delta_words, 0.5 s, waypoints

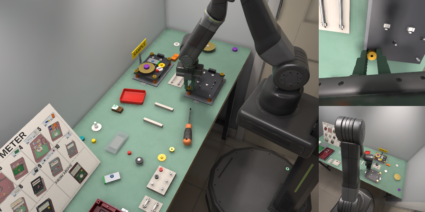R 92 893 944, 1 100 0, 96 0 -27, 18. Base. Camera 947, -4 73 68, 100 5 0

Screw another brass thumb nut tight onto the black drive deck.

R near 1 cw 63 close 6 B500500500
